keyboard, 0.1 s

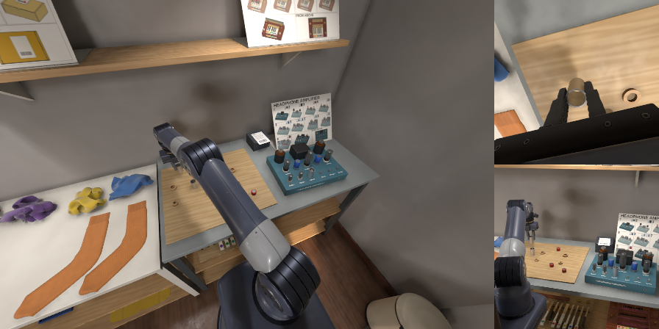R -351 633 599, -4 100 8, 90 1 43, 27. Base. Camera 1567, 0 72 70, 100 0 0

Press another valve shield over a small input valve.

> d23 r4 s2 x11
